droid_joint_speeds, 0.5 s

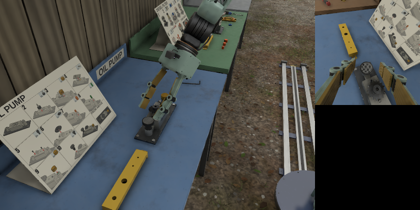R joints -13 43 108 94 28 47, 866 350 126, 33 56 -76, 86 -51 0, 76. Torso joints 143. Camera 581 1038 700, 28 -75 -60, -94 -35 -1

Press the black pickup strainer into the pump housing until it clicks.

[0.05, -0.21, 0.02, -0.38, 0.03, 0.39, 0.49, 0.000]
